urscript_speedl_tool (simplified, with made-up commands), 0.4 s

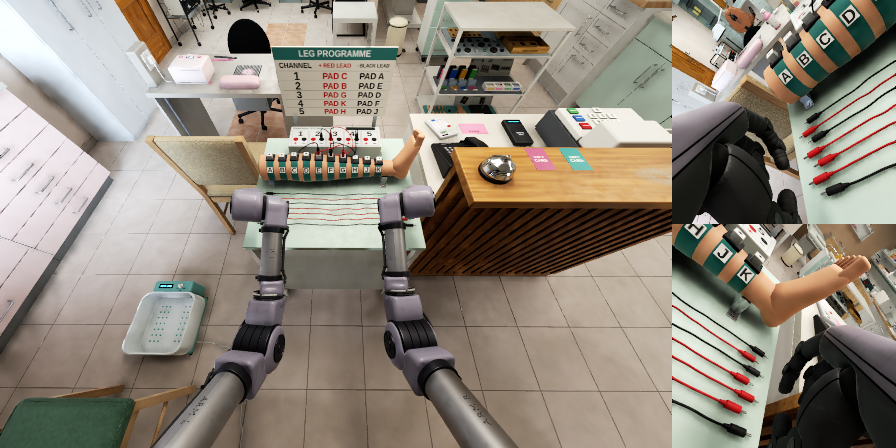R 253 629 420, 22 97 0, 23 -5 97, 8, tips 15 30 108, 22 64 109, 5 43 74, -11 40 66, -27 38 59. L -264 630 408, -22 98 0, 22 5 -97, 9, tips 16 -30 109, 22 -63 110, 5 -44 74, -11 -40 66, -27 -38 60. Base. Head 0 60. Camera 1579, 0 87 50, 100 0 0

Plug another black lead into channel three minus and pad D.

right: speedl(in_tool([-0.022, 0.013, 0.149, -0.13, -0.56, 0.04]), a=5)
right: rq_move(233)
right: set_thumb([0.000, 0.000, 0.000])
right: set_index([0.000, 0.000, 0.000])
right: set_middle([0.000, 0.000, 0.000])
right: set_ring([0.000, 0.000, 0.000])
right: set_little([0.000, 0.000, 0.000])
left: speedl(in_tool([0.008, -0.034, 0.145, 0.14, -0.55, -0.03]), a=5)
left: rq_move(232)
left: set_thumb([0.000, 0.000, 0.000])
left: set_index([0.000, 0.000, 0.000])
left: set_middle([0.000, 0.000, 0.000])
left: set_ring([0.000, 0.000, 0.000])
left: set_little([0.000, 0.000, 0.000])
set_base([0.000, 0.000, 0.000])
set_head([0.00, 0.00])
